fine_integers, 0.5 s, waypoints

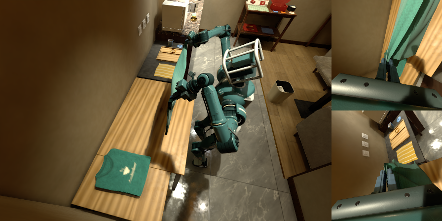R 421 -295 562, 52 -65 -56, -74 -1 -67, 7. L 416 301 557, 67 0 -75, -75 0 -67, 6. Base. Camera 348 839 1159, 11 -59 -80, -97 -22 3
42076,-29454,56220,-16659,21901,-14609,675,41592,30085,55713,-17973,17970,-6846,634,0,0,0

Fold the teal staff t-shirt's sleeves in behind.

41032,-29565,56022,-16607,21869,-14475,776,40681,30165,55456,-17965,17967,-6843,727,2,-7,-1
